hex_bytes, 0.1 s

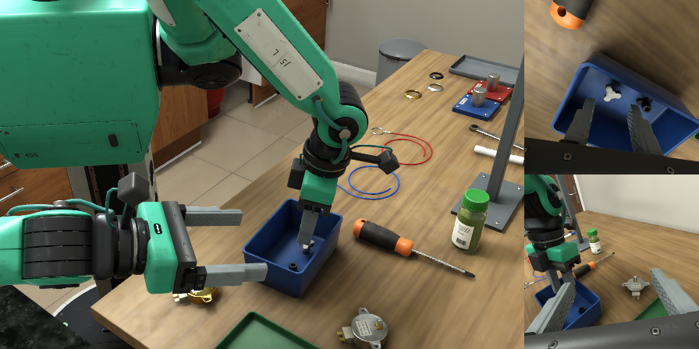R -27 460 510, 92 24 30, 31 0 -95, 92. L 65 581 682, -16 99 3, -19 0 -98, 40. Camera 641, -1 58 82, 100 1 0

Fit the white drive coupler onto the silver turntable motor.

80080180180080080029E8187FC87D800800800A3E
